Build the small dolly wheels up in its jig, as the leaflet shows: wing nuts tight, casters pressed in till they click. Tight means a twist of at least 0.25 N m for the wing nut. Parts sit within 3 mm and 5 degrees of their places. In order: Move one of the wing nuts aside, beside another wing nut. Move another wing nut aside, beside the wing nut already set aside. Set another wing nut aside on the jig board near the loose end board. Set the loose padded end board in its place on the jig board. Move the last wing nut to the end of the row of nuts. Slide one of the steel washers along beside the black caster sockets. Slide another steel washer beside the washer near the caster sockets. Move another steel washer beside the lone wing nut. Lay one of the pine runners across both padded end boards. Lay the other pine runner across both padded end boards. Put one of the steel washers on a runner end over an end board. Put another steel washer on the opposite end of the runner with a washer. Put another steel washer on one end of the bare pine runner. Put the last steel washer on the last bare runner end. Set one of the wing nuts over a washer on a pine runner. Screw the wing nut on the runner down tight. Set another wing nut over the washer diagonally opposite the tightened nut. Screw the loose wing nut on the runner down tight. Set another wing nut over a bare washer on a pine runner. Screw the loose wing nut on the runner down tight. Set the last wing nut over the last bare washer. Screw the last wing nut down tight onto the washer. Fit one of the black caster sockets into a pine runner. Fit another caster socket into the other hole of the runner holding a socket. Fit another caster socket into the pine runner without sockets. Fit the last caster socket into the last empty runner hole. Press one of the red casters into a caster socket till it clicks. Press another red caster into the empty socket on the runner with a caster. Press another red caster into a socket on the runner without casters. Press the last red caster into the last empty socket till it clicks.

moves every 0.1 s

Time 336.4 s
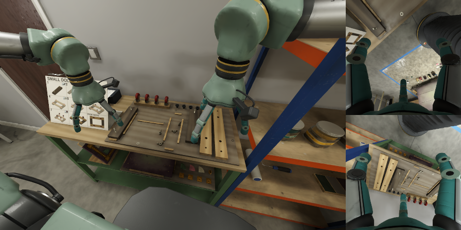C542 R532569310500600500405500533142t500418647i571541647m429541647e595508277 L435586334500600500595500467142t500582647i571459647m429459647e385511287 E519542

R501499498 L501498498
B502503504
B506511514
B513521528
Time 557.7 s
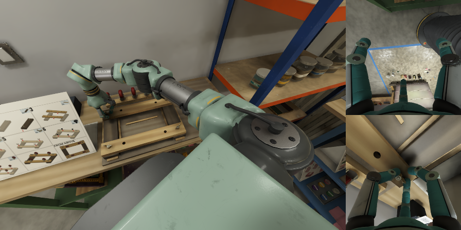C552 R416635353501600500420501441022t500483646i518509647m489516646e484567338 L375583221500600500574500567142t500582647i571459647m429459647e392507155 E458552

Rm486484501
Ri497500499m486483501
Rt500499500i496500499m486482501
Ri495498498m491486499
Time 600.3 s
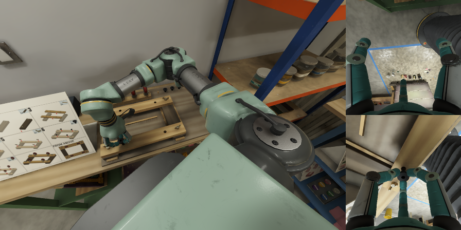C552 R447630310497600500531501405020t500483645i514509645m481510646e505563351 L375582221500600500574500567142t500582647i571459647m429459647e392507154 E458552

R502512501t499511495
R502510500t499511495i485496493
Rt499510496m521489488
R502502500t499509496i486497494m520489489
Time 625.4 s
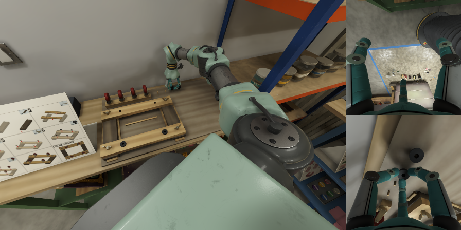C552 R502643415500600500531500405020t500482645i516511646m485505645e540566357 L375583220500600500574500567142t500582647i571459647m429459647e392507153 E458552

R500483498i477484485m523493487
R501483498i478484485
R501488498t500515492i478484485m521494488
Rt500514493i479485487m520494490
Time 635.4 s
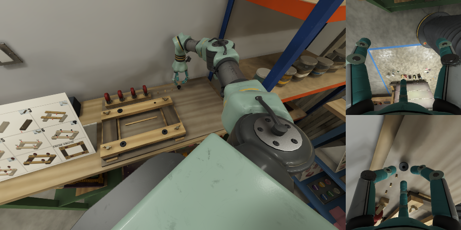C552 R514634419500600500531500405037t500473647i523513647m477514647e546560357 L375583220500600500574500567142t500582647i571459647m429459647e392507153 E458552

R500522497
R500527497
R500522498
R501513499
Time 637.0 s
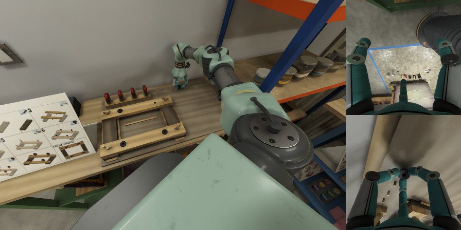C552 R514643418500600500531500405020t500483645i517511646m486507645e544566357 L375583220500600500574500567142t500582647i571459647m429459647e392507153 E458552

R501487498t500511495i483490491m515493492
R500483498m515495492
R500483498i483489490
R501488498i484490491m515495493
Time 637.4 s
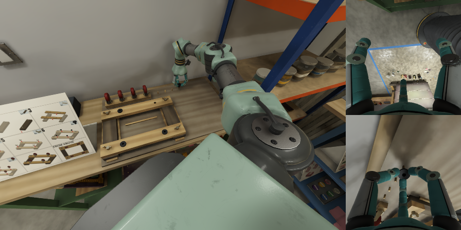C552 R514638418500600500531500405020t500482645i518510646m486507645e545563357 L375583220500600500574500567142t500582647i571459647m429459647e392507153 E458552

hold
Rt500510495i485490491m514496493
Rt500509496
Ri485491492m513496494
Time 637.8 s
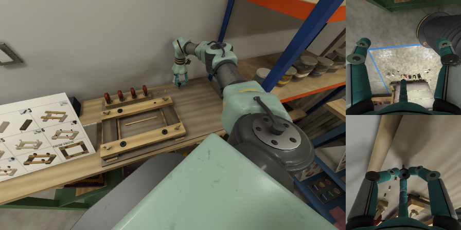C552 R514638418500600500531500405020t500482645i518510646m486508645e546563357 L375583220500600500574500567142t500582647i571459647m429459647e392507153 E458552

R500497497t500510495i482490490m514495493
R495490492
R489483485
R477478472t500511495i481489489m515495492
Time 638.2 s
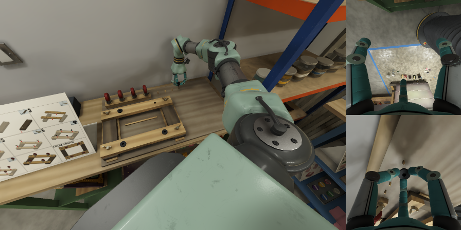C552 R511635416500600500531500405020t500482645i518510646m486508645e548561357 L375583220500600500574500567142t500582647i571459647m429459647e392507153 E458552

R468477459i480488488m516494491
R459479448t500512494
R455481443
R453482442i479488488m517494491
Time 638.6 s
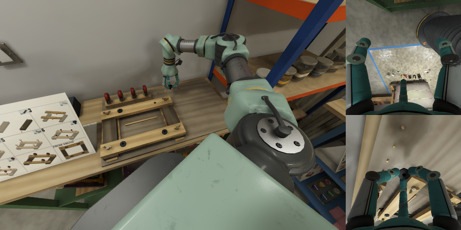C552 R497628399500600500531500405020t500482645i518510646m486508645e553556357 L375583220500600500574500567142t500582647i571459647m429459647e391507153 E458552

R452484442i479488487
R454486444t501513494i478488487
R458491448i479488487e477495503
R468498460
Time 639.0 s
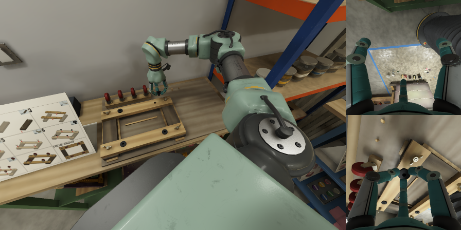C552 R481624380500600500531500405020t500483645i518510646m486508645e548554358 L375583220500600500574500567142t500582647i571459647m429459647e392507154 E458552

R479505472
R490507485
hold
hold
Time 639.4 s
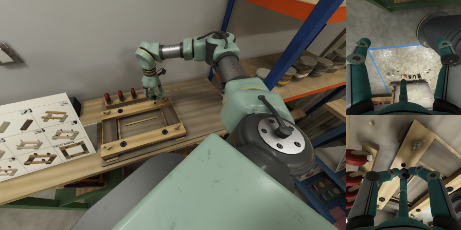C552 R477626375500600500531500405020t500483645i518510646m486508645e544554358 L375583220500600500574500567142t500582647i571459647m429459647e392508153 E458552

hold
hold
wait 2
R501499500t501512494i479488488m518495491
R502499501
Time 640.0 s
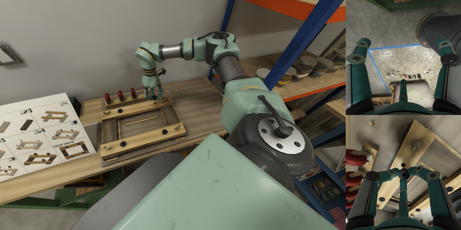C552 R477626375500600500531500405020t500482645i518510646m486508645e544555358 L375583220500600500574500567142t500582647i571459647m429459647e392508153 E458552

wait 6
Rt501512494m517495491
Rt501512494
R501499499t501512494i478489487
R501505499t501512495m517494491
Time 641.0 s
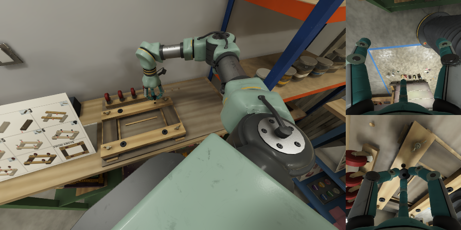C552 R477626375500600500531500405020t500483645i518510646m486509645e545555358 L375583220500600500574500567142t500582647i571459647m429459647e392508153 E458552

R500512499t501512495
R500516499t501512494
R500514500t501511495m516495492
R500511500t501510495i480489488m515496493
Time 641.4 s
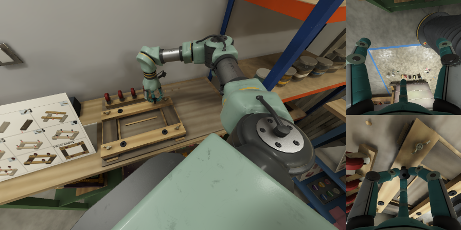C552 R477631375500600500531500405020t500483645i518510646m486508645e544557358 L375583220500600500574500567142t500582647i571459647m429459647e392508153 E458552

R501509499t501509496i481490489m514496494
R501505499t501508496m513497494
R501502499t501508497i482490490
Rt501507497i483490491m512497494
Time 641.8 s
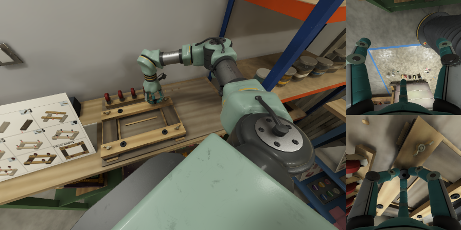C552 R477634375500600500531500405021t500482645i518511646m486509646e544559358 L375583220500600500574500567142t500582647i571459647m429459647e392508153 E458552

Rt501507497
Rt501507497i484491491m511498495
R501500499t501507497
R501503499
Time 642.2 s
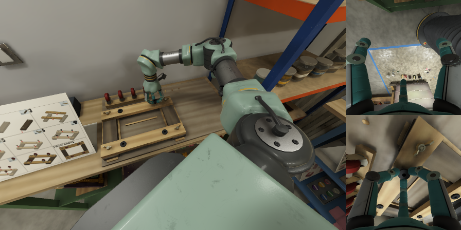C552 R477634375500600500531500405021t500482646i518510646m486509646e544559358 L375583220500600500574500567142t500582647i571459647m429459647e392508153 E458552

R501506499t501506497i487493493m509498496
R501506499t500502499i495497498m504499499
Rt500499500i501500500m499500500
Rt500498500i501501500m498501500
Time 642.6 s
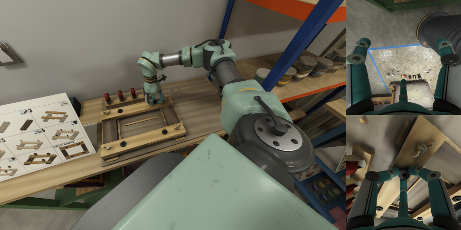C552 R477636375500600500531500405023t500481646i519511646m485509646e543560358 L375583220500600500574500567142t500582647i571459647m429459647e392508153 E458552

Rt500497500i503501500m498502500
Rt500497500i503502500m498502500
hold
R501499500t500498500
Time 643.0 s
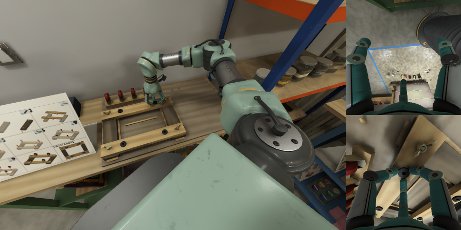C552 R477636375500600500531500405028t500478646i521512646m483510646e543560358 L375583220500600500574500567142t500582647i571459647m429459647e392508154 E458552

R501498500t500498500m498501500
R501489500500498500500
R500478501500493500500t500496500i504502500m495503500
R497471505500479500500t500493501i505503501m493504501
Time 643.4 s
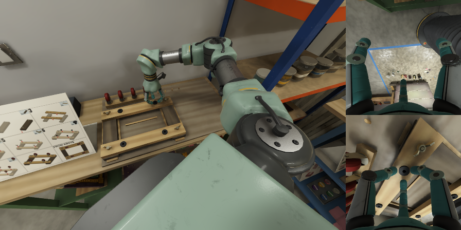C552 R477633375500600500534500406032t500476646i522513646m481512646e543558358 L375583220500600500574500567142t500582647i571459647m429459647e392508153 E458552

R494473509500463500500m493504501
R491479512500450500500t500496501
R490485514500443500500t500498500
R489490515500440500500
